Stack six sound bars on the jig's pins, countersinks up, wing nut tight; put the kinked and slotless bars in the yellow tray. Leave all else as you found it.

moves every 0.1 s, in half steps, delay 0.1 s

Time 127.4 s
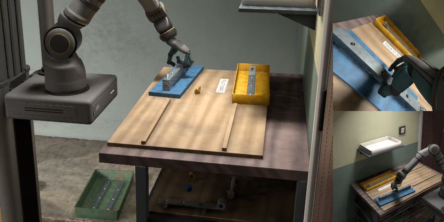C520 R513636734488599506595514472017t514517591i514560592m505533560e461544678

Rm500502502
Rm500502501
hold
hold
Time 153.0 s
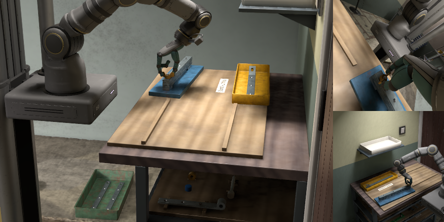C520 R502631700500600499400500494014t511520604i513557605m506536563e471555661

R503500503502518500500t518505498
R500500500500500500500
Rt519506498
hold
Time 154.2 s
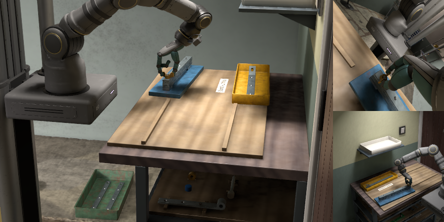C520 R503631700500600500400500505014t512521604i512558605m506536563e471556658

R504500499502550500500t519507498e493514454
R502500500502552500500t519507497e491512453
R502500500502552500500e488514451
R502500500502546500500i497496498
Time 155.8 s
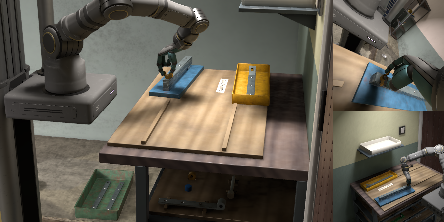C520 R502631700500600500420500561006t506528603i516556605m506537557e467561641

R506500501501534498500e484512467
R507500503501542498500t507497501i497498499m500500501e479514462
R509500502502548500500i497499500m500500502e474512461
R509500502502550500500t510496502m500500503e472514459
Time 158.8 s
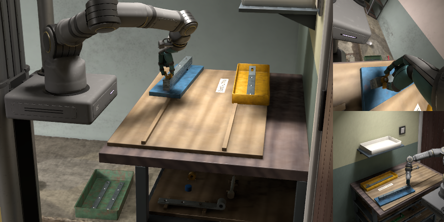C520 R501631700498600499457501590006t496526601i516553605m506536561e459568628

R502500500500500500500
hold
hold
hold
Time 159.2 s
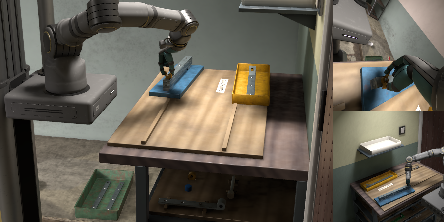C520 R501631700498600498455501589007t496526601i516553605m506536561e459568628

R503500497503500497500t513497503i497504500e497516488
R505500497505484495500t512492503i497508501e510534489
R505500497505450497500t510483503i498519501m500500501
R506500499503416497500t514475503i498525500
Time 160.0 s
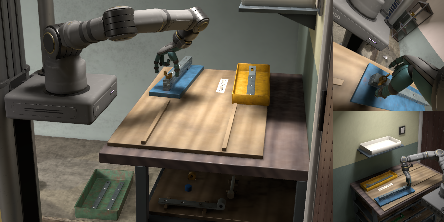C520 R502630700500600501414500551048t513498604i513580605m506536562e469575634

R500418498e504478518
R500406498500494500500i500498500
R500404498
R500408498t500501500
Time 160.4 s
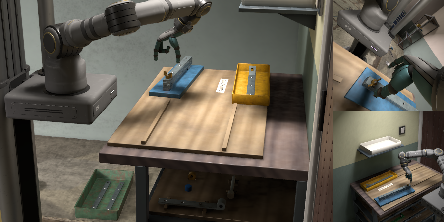C520 R502617700500600501408500540047t513499604i513579606m506536562e471572638

R500424500
R498444500
R500468500
R500484498
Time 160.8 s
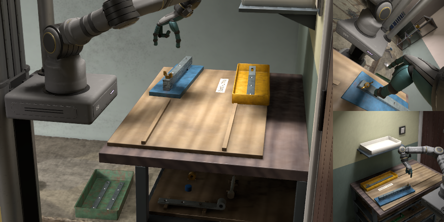C520 R502605700500600501408500540046t513499604i513579605m506536562e470568640

hold
hold
hold
hold
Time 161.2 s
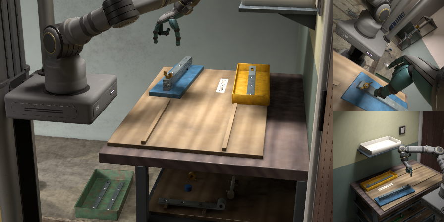C520 R502604700500600501408500540046t513499604i513579605m506536562e470567640

hold
hold
hold
hold
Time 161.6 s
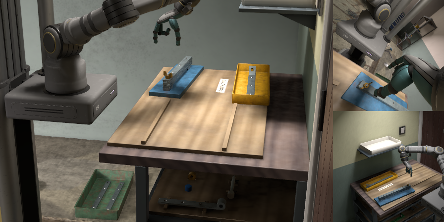C520 R502604700500600501408500540046t513499604i513579605m506536562e470567640

hold
hold
hold
hold
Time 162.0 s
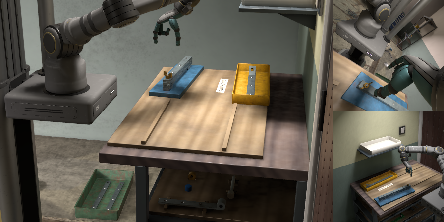C520 R502604700500600501408500540046t513499604i513579605m506536562e470567640

done
